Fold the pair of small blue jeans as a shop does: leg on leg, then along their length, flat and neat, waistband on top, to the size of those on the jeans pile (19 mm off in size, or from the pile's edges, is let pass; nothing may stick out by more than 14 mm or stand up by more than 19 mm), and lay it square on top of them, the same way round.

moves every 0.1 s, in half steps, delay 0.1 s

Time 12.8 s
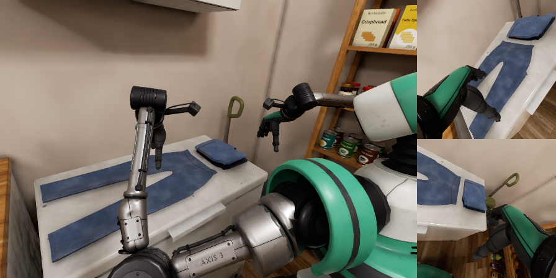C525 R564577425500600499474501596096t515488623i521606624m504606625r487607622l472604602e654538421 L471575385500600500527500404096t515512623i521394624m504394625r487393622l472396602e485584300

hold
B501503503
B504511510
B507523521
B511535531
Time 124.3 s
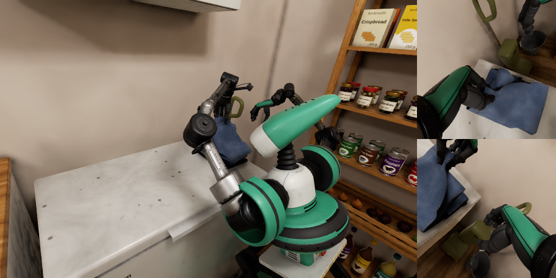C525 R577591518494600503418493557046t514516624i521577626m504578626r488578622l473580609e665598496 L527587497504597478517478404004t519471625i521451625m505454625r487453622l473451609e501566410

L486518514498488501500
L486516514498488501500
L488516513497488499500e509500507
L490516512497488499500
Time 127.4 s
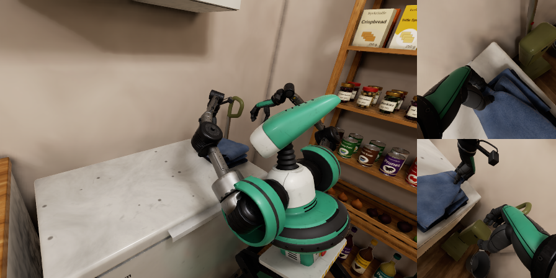C525 R577591518494600504418493557046t514516624i521577626m504578626r488578622l473580609e665598497 L513614512521594473557466425004t517471625i521451625m505453626r487453622l473451609e508579424

L492528507497492499500e497528510
L494524507497494499500
L494520507499494498500
L497514503
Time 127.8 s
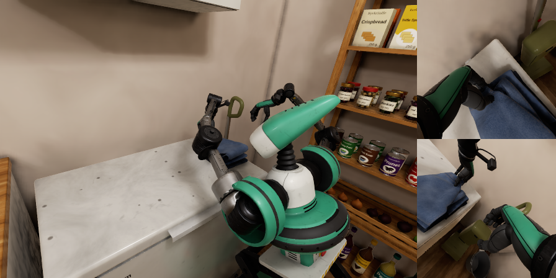C525 R577591518494600503418493557046t514516624i521577626m504578626r488578622l473580609e665598497 L511619514523593473560464429004t516471625i521451625m505453626r487453622l473451609e508583426

hold
hold
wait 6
L502502499501500502500
L502500499501500504500t501482495i499507497m499501498r500496500l498496501
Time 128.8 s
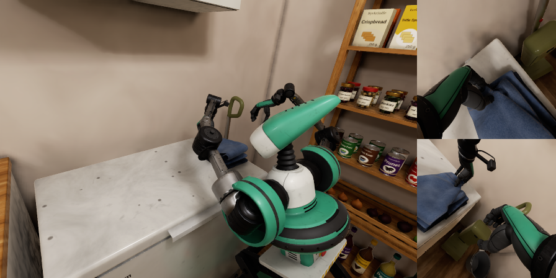C525 R577591518494600504418493557046t514516624i521577626m504578626r488578622l473580609e665598497 L511619514523593473561464429004t516471624i521451625m505453626r487453622l473451609e508583426

L502498499504502505500t500497498i501488502m499485500r499483501l497488502
L500496500504502505500t499511500i500477502m499475502r499474502l498475501
L500496500504500505500t500515500i500473501m500475500r500477500l501474499
L501496502504500505500t500517500i499476497m501483498r502487498l502483499
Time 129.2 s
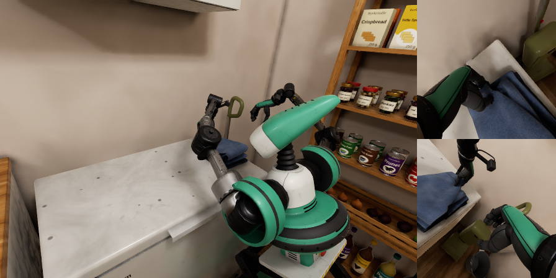C525 R577591518494600503418493557046t514516624i521577626m504578626r488578622l473580609e665598497 L511618514520595475562468428032t514478624i521433628m503431627r486429624l470429611e507582425

L502494499506500504500t501513500i500487497m501489498r501492498l502491499
L502494499506500504500t501509500i500495499m500494500r501494499l501495499
L501494497506500504500m500497500
L502494499506500504500i500501500r500498500
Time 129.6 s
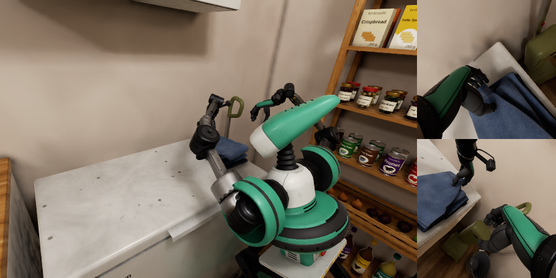C525 R577591518494600504418493557046t514516624i521577626m504578626r488578622l473580609e665598497 L511617514517596479562472427056t515491624i521420625m504420625r488421622l472419609e505581424

L500494500506500504500t501500500i500501500
L500496500504500505500t500498500
L500496500504500505500t500497500
L500496500506500504500t500496500
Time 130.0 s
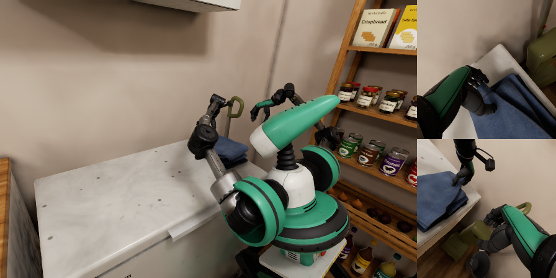C525 R577591518494600503418493557046t514516624i521577626m504578626r488578622l473580609e665598497 L511616514514597482563477426055t515491624i521421625m504420625r488420622l472418609e504580422

L500494500506500504500t500495500
L499494498
L498492501503500503500t500496500
L498490501503500503500t500497500
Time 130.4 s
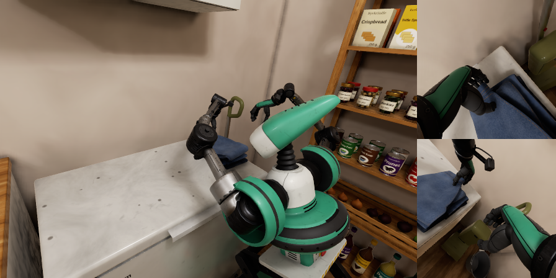C525 R577591518494600503418493557046t514516624i521577626m504578626r488578622l473580609e665598497 L511615514512598485564481425051t515487624i521421625m504420625r488420622l472418609e503579421

L498486501505500502500t500498500
L498484501505500502500t500500501
L497482503503500503500t500501500
L497482503503500503500
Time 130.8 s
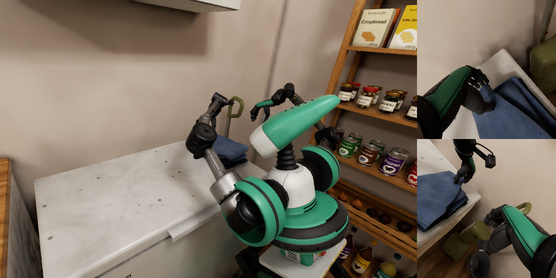C525 R577591518494600504418493557046t514516624i521577626m504578626r488578622l473580609e665598497 L510612515510599488564484425050t515486625i521421625m504420625r488420622l472418609e503578420

L497480503503500503500
L496480501503500503500
L498478501
L498478501503500501500
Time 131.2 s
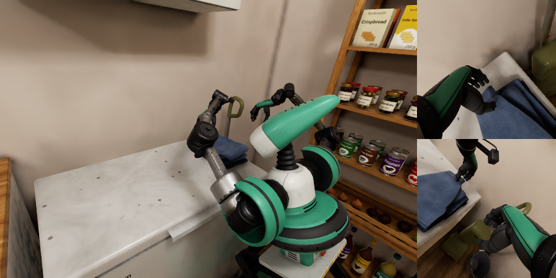C525 R577591518494600503418493557046t514516624i521577626m504578626r488578622l473580609e665598497 L509608515508599490564487425051t515486624i521421625m504420625r488420622l472418609e504576420

L498478501503500503500
L496478500
L496478500
L496476500503500501500
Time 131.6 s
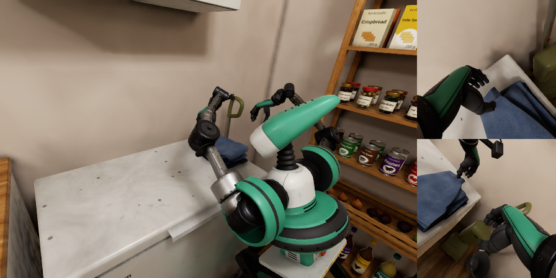C525 R577591518494600503418493557046t514516624i521577626m504578626r488578622l473580609e665598497 L509604516507599491565489424051t515486624i521421625m504420625r488420622l472418609e505575420

L497474499
L497474499503500503500
L499484498501500502500
L499494498
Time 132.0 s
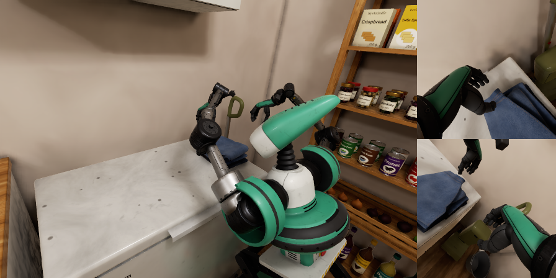C525 R577591518494600504418493557046t514516624i521577626m504578626r488578622l473580609e665598497 L508599516505600493565491424051t515486624i521421625m504420625r488420622l472418609e506574420

hold
hold
Lt504498501i500496500m500500501
Lt528484499i501481498m500490502r500495501l500499500
Lt549461487i503458490m500468502r499483500l497492498
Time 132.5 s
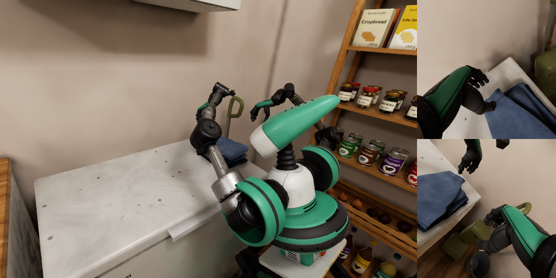C525 R577591518494600503418493557046t514516624i521577626m504578626r488578622l473580609e665598497 L508599515505600493565491424051t523483625i521415625m504418626r487419622l472418609e506574420

Lt549441469i505446476m500439486r497460494l492478492
Lt522432456i505458475m500440476r496450483l490469484
Lt494444460i503478483r496458480l492472483
Lt485468477i501492492r498478485
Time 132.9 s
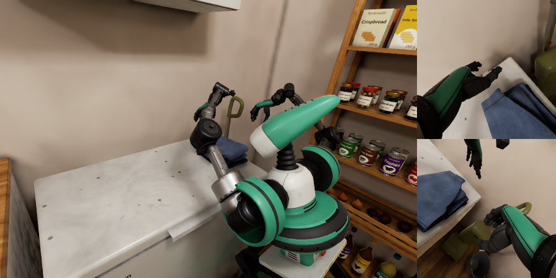C525 R577591518494600503418493557046t514516624i521577626m504578626r488578622l473580609e665598497 L508599515505600493565491424039t570410583i526360601m504352607r484367609l463388595e506574420

Lt492488491i500496496m500495495r499490491l498492493
Lt493496499r499494494l499496495
L499498498503504501500l499497496
L500498494503510503500t496498500l499497496
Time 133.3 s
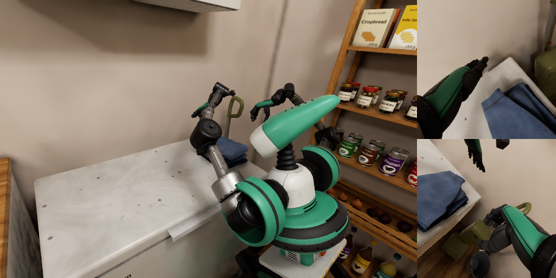C525 R577591518494600503418493557046t514516624i521577626m504578626r488578622l473580609e665598497 L508599515505600493564492424031t557397575i527356597m504347602r482356598l461379587e505573420

L498500490504514505500
L500500487506516504500
L499502485506520504500
L501504485508522505500e463498469
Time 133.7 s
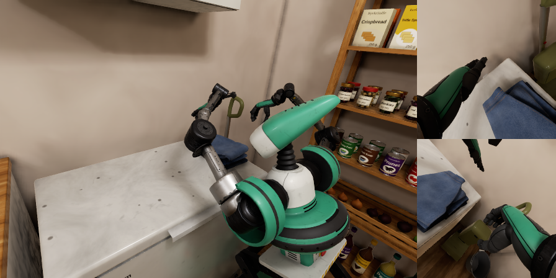C525 R577591518494600503418493557046t514516624i521577626m504578626r488578622l473580609e665598497 L508599513501600496555497416030t556396574i526356597m504347602r482355598l460377585e499573415

L499504485508524505500t501500500e464498466
L500504483508526505500
L500508483510526505500
L498510484512526504500
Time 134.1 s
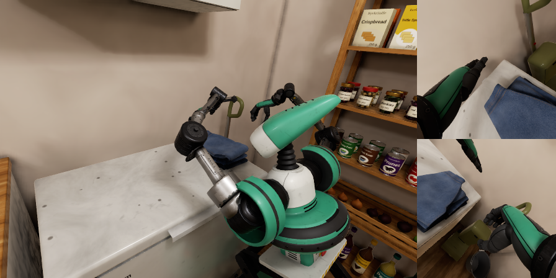C525 R577591518494600503418493557046t514516624i521577626m504578626r488578622l473580609e665598496 L508601510496600503539505408030t557397574i526356597m504347602r482355598l460377585e491574408

L498510484512528504500t498499500
L500512483512530504500
L501514485512530504500
L501514485514530503500t501500500
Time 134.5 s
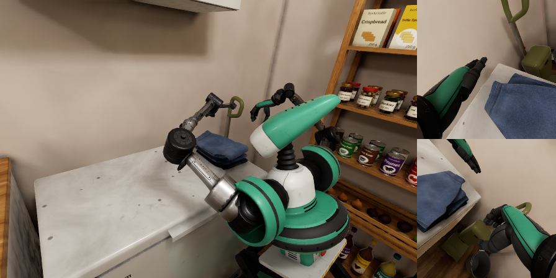C525 R577591518494600503418493557046t514516624i521577626m504578626r488578622l473580609e665598497 L507603507494599513518514403030t556396574i526356597m504347602r482355598l460377585e483579401

L501516485515530501500
L500518487515530501500e470526464
L500518487515530501500t499500500e472530466
L502520489515530501500e474536469
